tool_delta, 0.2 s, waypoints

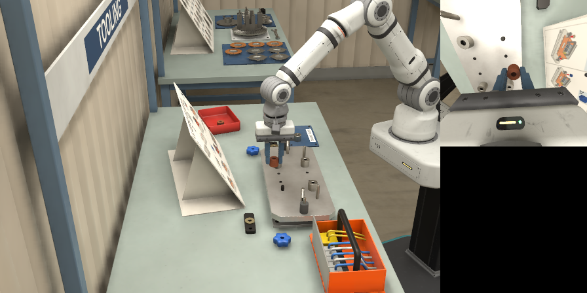R 141 784 1379, 0 100 0, -100 0 -2, 27. Camera 905, -1 47 88, 100 3 0

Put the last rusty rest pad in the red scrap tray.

R438520498500500500473
